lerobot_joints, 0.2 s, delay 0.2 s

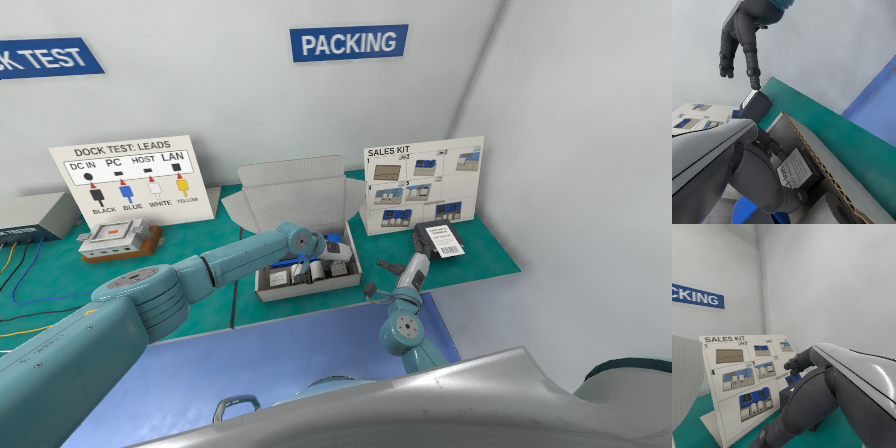R joints -22 5 -20 116 97 53 -48, 400 -243 152, 86 -1 -50, 25 -87 43, 96, tips 15 -12 123, 21 106 124, 4 106 125. L joints 58 4 -87 60 82 -37 -48, 449 -92 39, 13 -5 -99, 2 100 -4, 31, tips 16 -15 125, 15 -76 126, 6 -45 63. Torso joints 405. Base. Head -12 50. Camera 114 -15 656, 63 -13 -77, -20 -98 0
{"right_j1.pos": -21.6, "right_j2.pos": 4.9, "right_j3.pos": -19.9, "right_j4.pos": 115.8, "right_j5.pos": 96.5, "right_j6.pos": 52.7, "right_j7.pos": -48.0, "right_grip.pos": 100, "right_thumb_x.pos": 15.0, "right_thumb_y.pos": -12.0, "right_thumb_z.pos": 123.1, "right_index_x.pos": 21.2, "right_index_y.pos": 105.6, "right_index_z.pos": 124.3, "right_middle_x.pos": 4.0, "right_middle_y.pos": 106.3, "right_middle_z.pos": 125.3, "left_j1.pos": 57.5, "left_j2.pos": 4.3, "left_j3.pos": -87.4, "left_j4.pos": 60.0, "left_j5.pos": 81.8, "left_j6.pos": -36.9, "left_j7.pos": -48.1, "left_grip.pos": 32, "left_thumb_x.pos": 15.7, "left_thumb_y.pos": -14.6, "left_thumb_z.pos": 124.7, "left_index_x.pos": 15.4, "left_index_y.pos": -76.2, "left_index_z.pos": 125.5, "left_middle_x.pos": 6.4, "left_middle_y.pos": -44.8, "left_middle_z.pos": 62.6, "t1.pos": 404.7, "forward.pos": 0.0, "left.pos": 0.0, "turn_left.pos": 0.0, "pan.pos": -11.5, "tilt.pos": 50.3}

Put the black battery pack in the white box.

{"right_j1.pos": -21.6, "right_j2.pos": 4.8, "right_j3.pos": -19.9, "right_j4.pos": 115.7, "right_j5.pos": 96.6, "right_j6.pos": 52.6, "right_j7.pos": -48.0, "right_grip.pos": 100, "right_thumb_x.pos": 15.0, "right_thumb_y.pos": -12.0, "right_thumb_z.pos": 123.1, "right_index_x.pos": 21.2, "right_index_y.pos": 105.6, "right_index_z.pos": 124.3, "right_middle_x.pos": 4.0, "right_middle_y.pos": 106.3, "right_middle_z.pos": 125.3, "left_j1.pos": 56.4, "left_j2.pos": 3.5, "left_j3.pos": -87.0, "left_j4.pos": 57.9, "left_j5.pos": 82.6, "left_j6.pos": -36.2, "left_j7.pos": -51.2, "left_grip.pos": 16, "left_thumb_x.pos": 16.3, "left_thumb_y.pos": -29.5, "left_thumb_z.pos": 122.7, "left_index_x.pos": 16.1, "left_index_y.pos": -62.4, "left_index_z.pos": 123.3, "left_middle_x.pos": 6.4, "left_middle_y.pos": -44.8, "left_middle_z.pos": 62.6, "t1.pos": 404.7, "forward.pos": 0.0, "left.pos": -0.1, "turn_left.pos": 0.0, "pan.pos": -11.4, "tilt.pos": 50.4}
